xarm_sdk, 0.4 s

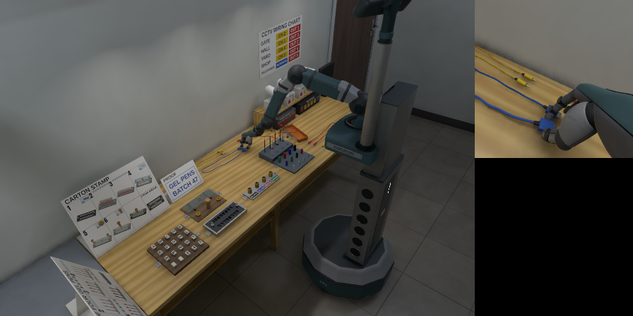R 656 198 23, 4 32 -95, 99 -13 0, 4, tips 14 32 124, 23 60 126, 6 44 65. Base. Camera -535 1491 1243, 56 -58 -59, -75 -66 -6
arm.set_servo_cartesian([656.5, 198.1, 23.2, -179.7, -18.9, 82.2])
arm.set_gripper_position(39)
arm.move_thumb(13.8, 32.3, 123.7)
arm.move_index(23.1, 59.7, 125.7)
arm.move_middle(6.4, 43.8, 64.7)
base.move(0.0, 0.0, 0.0)

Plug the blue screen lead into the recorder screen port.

arm.set_servo_cartesian([661.6, 170.5, 106.6, -179.9, -19.5, 79.2])
arm.set_gripper_position(0)
arm.move_thumb(21.5, 54.9, 115.4)
arm.move_index(20.1, 35.6, 114.7)
arm.move_middle(6.4, 44.8, 63.5)
